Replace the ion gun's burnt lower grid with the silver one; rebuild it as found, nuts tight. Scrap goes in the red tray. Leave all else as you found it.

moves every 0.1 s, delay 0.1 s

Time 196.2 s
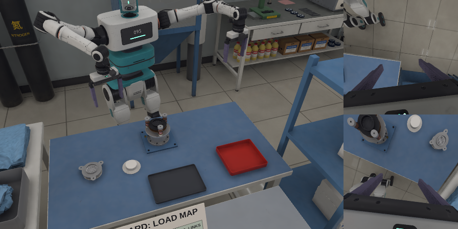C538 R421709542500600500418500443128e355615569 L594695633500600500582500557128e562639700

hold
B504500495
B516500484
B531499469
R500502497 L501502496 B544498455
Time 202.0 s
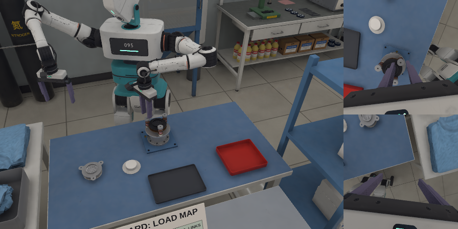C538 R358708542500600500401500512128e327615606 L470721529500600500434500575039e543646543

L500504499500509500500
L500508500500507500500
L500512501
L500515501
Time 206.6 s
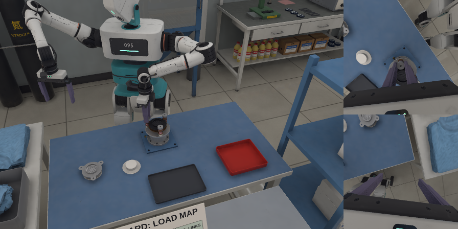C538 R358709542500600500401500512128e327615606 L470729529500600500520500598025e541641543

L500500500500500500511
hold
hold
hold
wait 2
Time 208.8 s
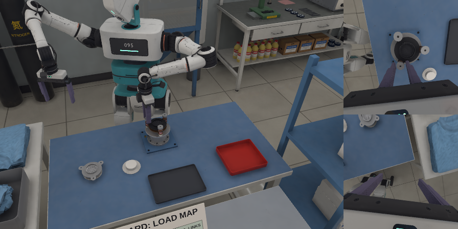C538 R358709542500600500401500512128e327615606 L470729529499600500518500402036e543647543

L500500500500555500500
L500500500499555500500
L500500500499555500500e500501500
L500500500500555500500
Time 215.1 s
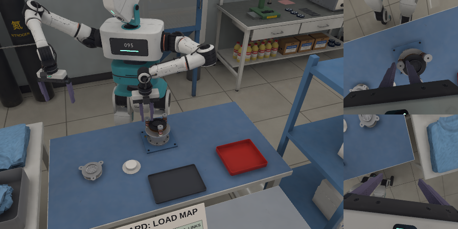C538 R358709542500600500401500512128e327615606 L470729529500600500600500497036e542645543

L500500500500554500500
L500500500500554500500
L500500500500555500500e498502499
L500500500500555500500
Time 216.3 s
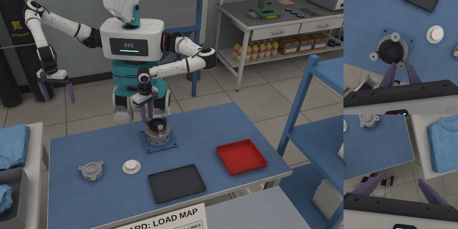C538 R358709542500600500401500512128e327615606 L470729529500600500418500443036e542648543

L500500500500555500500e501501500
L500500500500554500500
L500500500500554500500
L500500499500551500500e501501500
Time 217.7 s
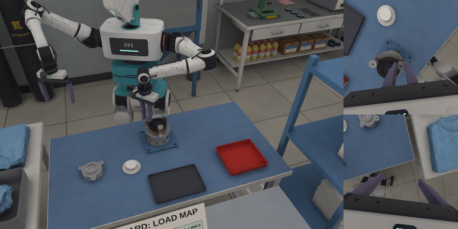C538 R358709542500600500401500512128e327615606 L470729529500600500413500550026e542649543

L501500500500496500500
L501500500500476500500
L501500500500456500500
L500500500500447500500e501495501
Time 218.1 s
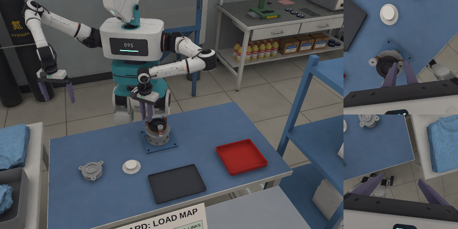C538 R358709542500600500401500512128e327615606 L470729529500600500404500527026e543650543

L500500500500445500500
L500500500500445500500
L500500500500445500500
L500500500500445500500e499496500
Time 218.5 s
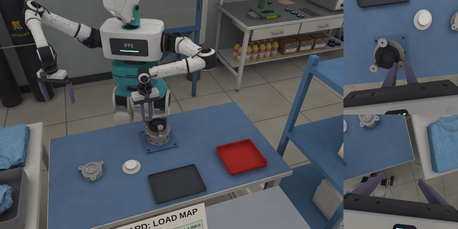C538 R358708542500600500401500512128e327615606 L470729529500600500415500447026e543648543

L500500500500445500500
L500500500500446500500
L500500500500446500500e498497500
L500500500500445500500
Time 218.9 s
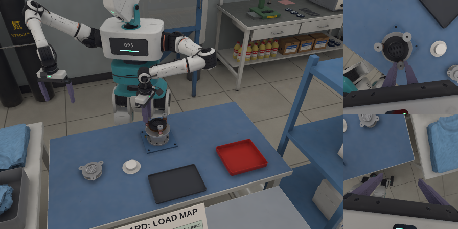C538 R358709542500600500401500512128e327615606 L470729529500600500482500402026e542647543

L500500500500445500500
L500500500500445500500e498496500
L500500500500445500500
L500500500500445500500
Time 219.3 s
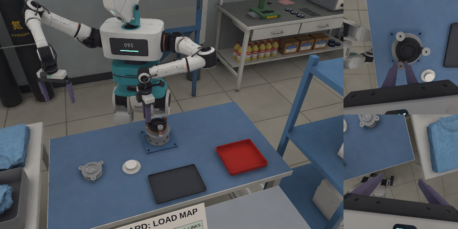C538 R358708542500600500401500512128e327615606 L470729529500600500562500421026e542646543

L500500499500445500500e499496500
L500500499500445500500
L500500499500445500500e500494501
L500500499500445500500
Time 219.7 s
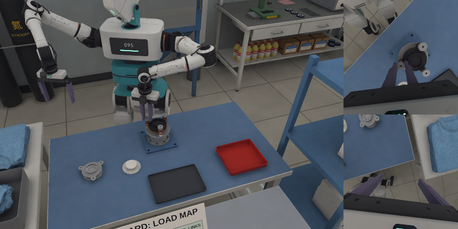C538 R358708542500600500401500512128e327615606 L470729529500600500600500493026e541644543

L500500499500445500500
L501500499500445500500e500495501
L501500499500446500500
L501500499500445500500
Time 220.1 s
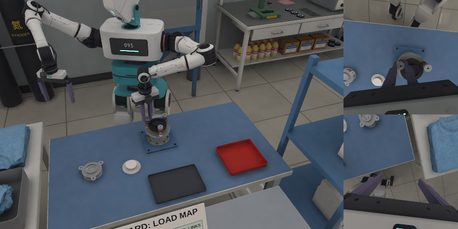C538 R358709542500600500401500512128e327615606 L470729529500600500572500569026e541642543

L501500499500449500500
L501500500500468500500e498497500
hold
hold
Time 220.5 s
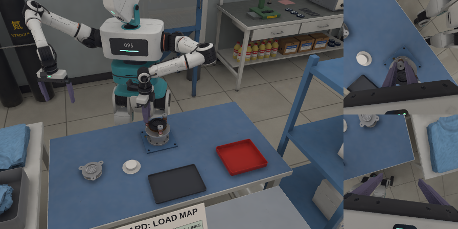C538 R358708542500600500401500512128e327615606 L470729529500600500521500598026e541641543

hold
L501500500500500500510
hold
hold
hold
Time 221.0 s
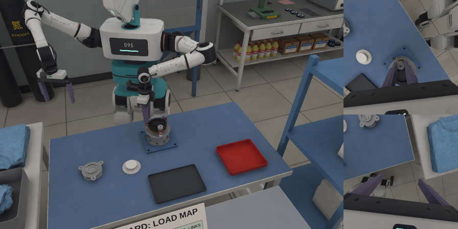C538 R358709542500600500401500512128e327615606 L470729529500600500520500598036e541641543

hold
hold
L499500500500504500500
L500500500500523500500
L500500500500544500500e501502500
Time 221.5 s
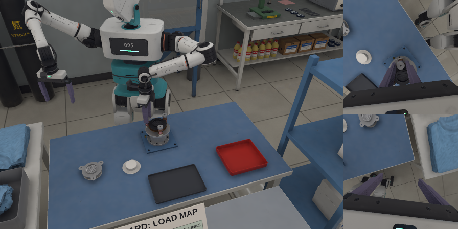C538 R358708542500600500401500512128e327615606 L470729529500600500527500596036e541642543

L500500500500553500500
L500500500500555500500
L500500500500555500500e499504499
L500500500500555500500
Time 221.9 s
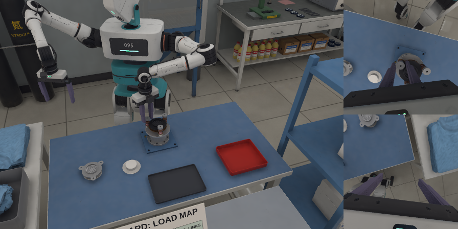C538 R358708542500600500401500512128e327615606 L470729529500600500588500547036e542644543

L500500500500555500500
L500501500500554500500e499503499
L500500500499554500500
L500500500499555500500
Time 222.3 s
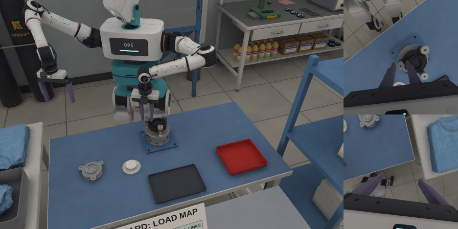C538 R358708542500600500401500512128e327615606 L470729529500600500594501467036e542645543

L500500500500555499500e499502499
L500500500500555500500
L500500500500555500500e500501500
L501500500500554500500
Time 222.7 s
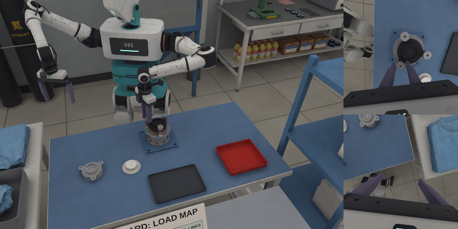C538 R358709542500600500401500512128e327615606 L470729529500600500538500407036e542646543

L500500500500554500500
L500500500500555500500e501502500
L500500500499555500500
L500500500499555500500
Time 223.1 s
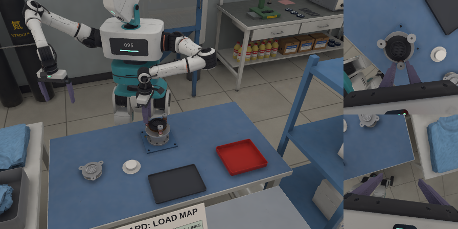C538 R358709542500600500401500512128e327615606 L470729529500600500457500410036e543648543

L500500500500555500500e500501500
L500500500500555500500
L500500500500554500500
L500500500500551500500e500501500
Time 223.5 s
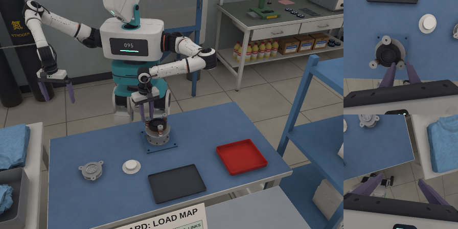C538 R358709542500600500401500512128e327615606 L470729529500600500404500472036e543649543

L500500499500532500500
hold
hold
hold
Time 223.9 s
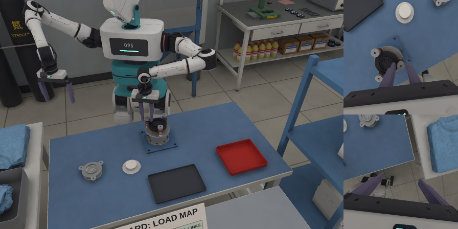C538 R358708542500600500401500512128e327615606 L470729529500600500400500510036e543649543

L500500500500500500464
hold
hold
hold
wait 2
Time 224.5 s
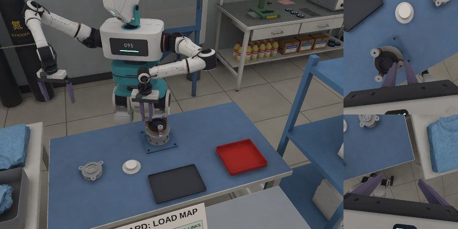C538 R358709542500600500401500512128e327615606 L470729529500600500400500510026e543649543

L500500500500487500500
L500500500500465500500
L500499500500451500500
L500499500500446500500e498495500
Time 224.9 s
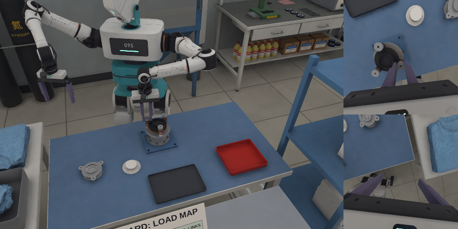C538 R358709542500600500401500512128e327615606 L470729529500600500406500466026e543649543

L500499500500445500500
L500499500500445500500
L500499500500445500500e498496500
L500499500500445500500
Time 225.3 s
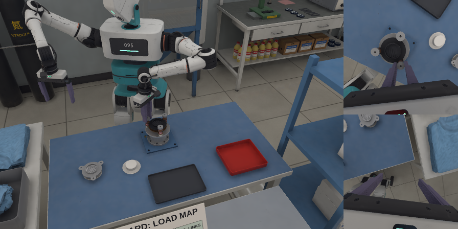C538 R358708542500600500401500512128e327615606 L470729529500600500463500407026e542647543

L500498500500445500500
L500498500500445500500e498496500
L500498500500446500500
L500498500500446500500
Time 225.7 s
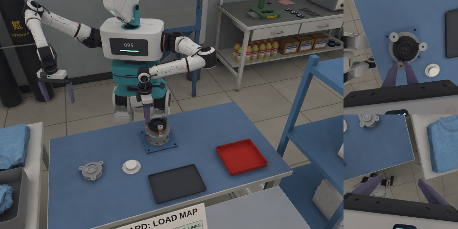C538 R358708542500600500401500512128e327615606 L470729529500600500544500410026e542646543

L500498500500445500500e500494501
L500498500500445500500
L500498500500445500500
L500498500500445500500e501494501
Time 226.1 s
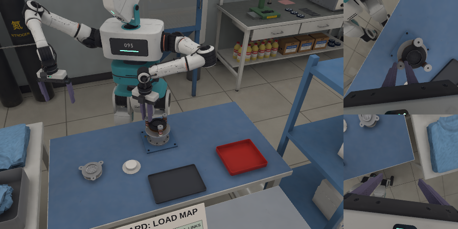C538 R358709542500600500401500512128e327615606 L470729529500600500596500472026e542645543

L500497500500445500500
L500497500500445500500
L500497500500445501500e499496501
L501498500500445501500
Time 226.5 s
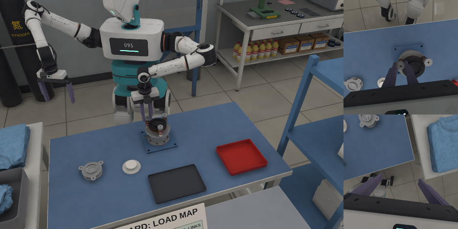C538 R358708542500600500401500512128e327615606 L470728529500600500585500553026e541643543

L501500500500445500500e499494501
L500501500500446500500
L500500500500458500500
L500500500500480500500
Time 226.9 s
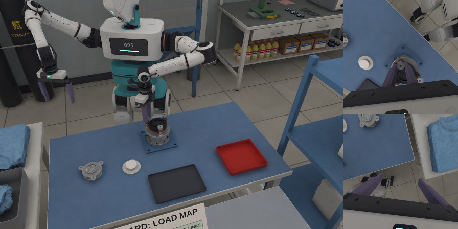C538 R358709542500600500401500512128e327615606 L470728529500600500525500597026e541641544

hold
hold
L500491500
L503482500500502500500
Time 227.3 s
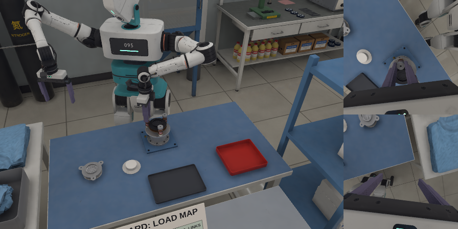C538 R358709542500600500401500512128e327615606 L470727529500600500521500598026e541640544

L517480500500514500500
L532484499500527500500e531497519
L544491498501533500500e537503524
L549498498501536499500e539509527
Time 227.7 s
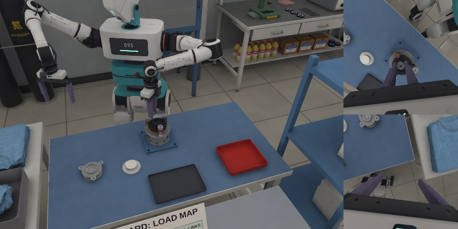C538 R358708542500600500401500512128e327615606 L482720529499600500552501585026e553640552

L551500497500537499500e537511530
L551500497500537499500
L551500497500537499500
L551503497500537499500
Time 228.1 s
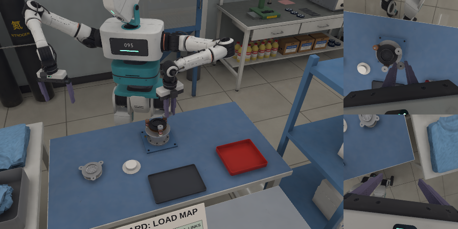C538 R358709542500600500401500512128e327615606 L505720528499600500590501544026e569646566

L548511497500537499500
L543522498500537499500
L534534498500537499500
L524542498499537499500
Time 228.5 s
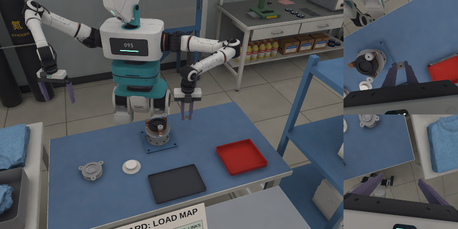C538 R358708542500600500401500512128e327615606 L523729527499600501599501489026e578653578

L516547499499537499500e502507504
L510549499499537500500
L505548499500537500500
L502546500500533500500
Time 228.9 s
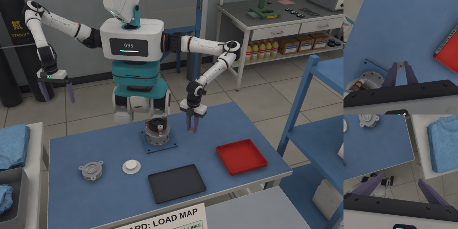C538 R358708542500600500401500512128e327616606 L529751526500600501578500438026e577657577

L501533500499520500500
L500519500499507500500
L500510500
L500506500
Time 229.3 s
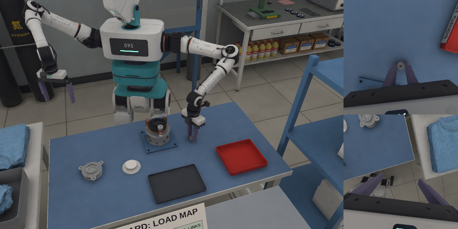C538 R358708542500600500401500512128e327616606 L529761526500600500566500424026e576660574

L500503500
hold
hold
L500501500500500500513
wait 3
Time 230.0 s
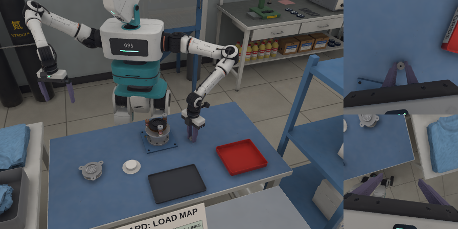C538 R358709542500600500401500512128e327616606 L529762526500600500566500424032e576660574

hold
hold
L500495500
L500487500
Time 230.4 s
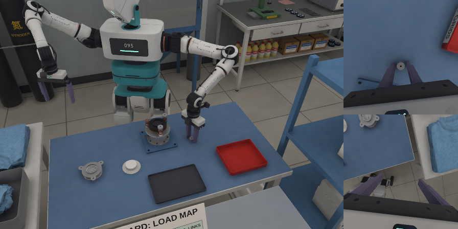C538 R358709542500600500401500512128e327616606 L529761526500600500566500425039e576660574

L499475500500512500500
L498463500500534500500
L497456499500549500500e503488508
L495455498501554500500
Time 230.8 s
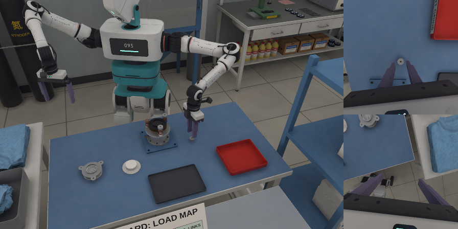C538 R358708542500600500401500512128e327615606 L528746526500600499527499404039e578656578

L491456497501554500500
L486458496500554500500
L479462494500554500500
L471468492500554499500e486484477
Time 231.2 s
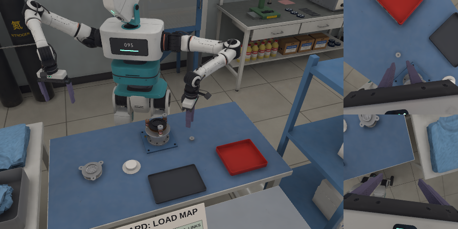C538 R358708542500600500401500512128e327615606 L522728524500600500447500415039e576652576

L464478489500554500500e480482471
L460489487500554500500e475485467
L457497486500554500500e472490466
L456500486500554500500e469493466
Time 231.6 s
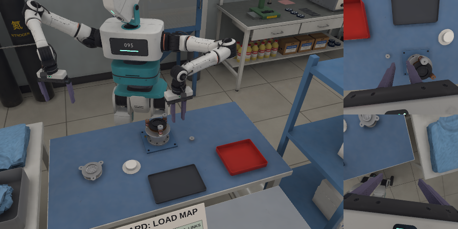C538 R358708542500600500401500512128e327615606 L505721519500600500402500482039e566645562

L457504487500554500500e470497470
L460510488500554501500e470502473
L471515491500542501500e478506481
L487517495499520501500
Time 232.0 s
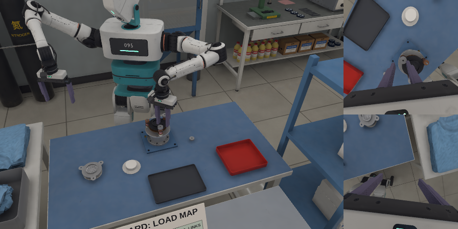C538 R358709542500600500401500512128e327615606 L488725514500600501416500554039e553645550

L498514499
L501508501
L500503500
hold
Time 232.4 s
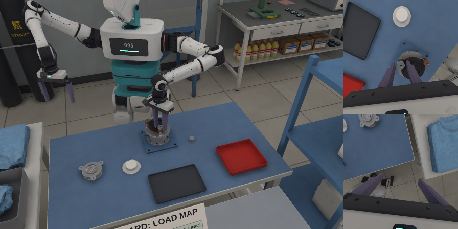C538 R358708542500600500401500512128e327615606 L487729514500600500418500558039e552647549

hold
hold
L501500500500500500461
hold
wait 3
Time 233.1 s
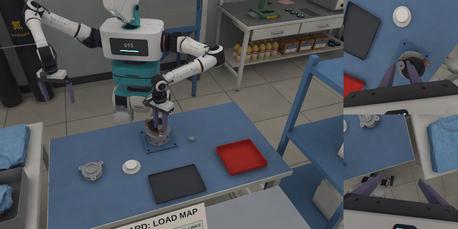C538 R358708542500600500401500512128e327615606 L488729513500600500418500558033e552647549

hold
hold
hold
L500500500500487500500
L500500500500465500500
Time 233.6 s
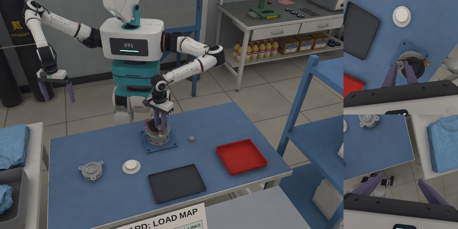C538 R358708542500600500401500512128e327615606 L487729514500600500414500551026e552648549

L500500500500450500500e499496500
L500500499500446500500
L501500499500445500500
L501500499500445500500e499496500
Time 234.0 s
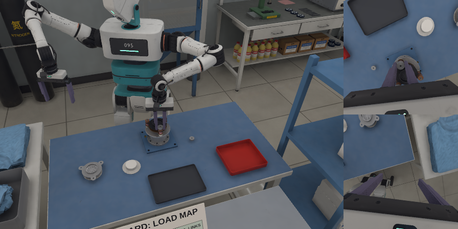C538 R358708542500600500401500512128e327615606 L487729514500600500403500475026e552647549

L501500499500445500500
L501500499500445500500
L501500500500445500500e500495501
L501500500500445500500
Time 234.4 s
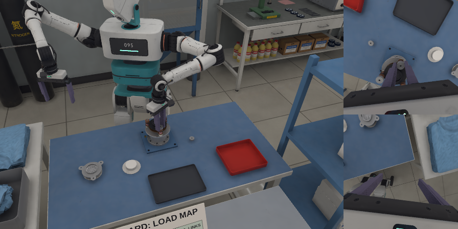C538 R358709542500600500401500512128e327615606 L487729514500600500454500411026e551645549

L501500500500445500500
L501500500500445500500e500496501
L501500500500445500500
L501500500500445500500e500495501
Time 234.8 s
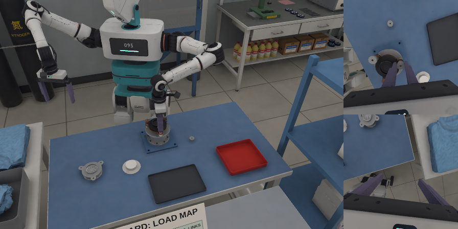C538 R358709542500600500401500512128e327615606 L487729513500600500535500406026e551644549

L501500500500445500500
L501500500500445500500
L501500501500445500500e500496501
L501500501500446500500
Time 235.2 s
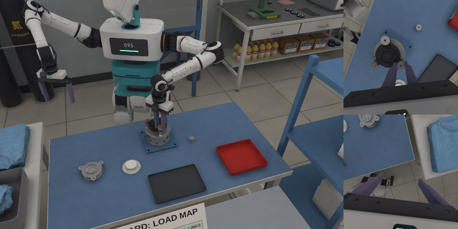C538 R358709542500600500401500512128e327615606 L487729513500600500593500464026e551642549

L501500501500446500500e499494501
L501500501500445500500
L501500501500445500500e499494501
L500500501500445500500
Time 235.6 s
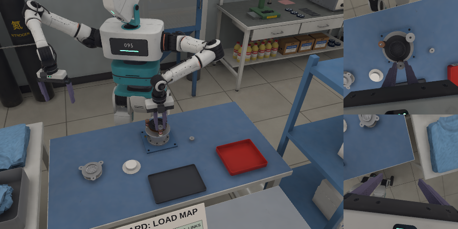C538 R358709542500600500401500512128e327615606 L487729513500600500590500544026e550640549

L500500501500445500500e499494501
L500500501500445501500
L500500500500445501500e499495501
L500500500500445500500
